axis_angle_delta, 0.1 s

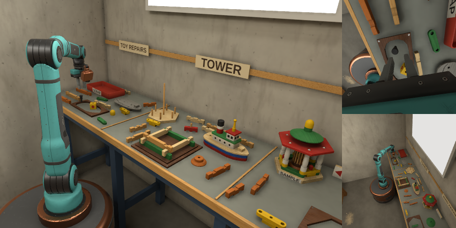R 227 563 123, 1 -1 -100, 90 43 1, 26. Base. Camera 155 -1129 636, 36 85 -40, 93 -38 4

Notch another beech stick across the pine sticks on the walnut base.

position: -2.3 6.5 -0.9; rotation: -0.03 0.21 0.98 0.4
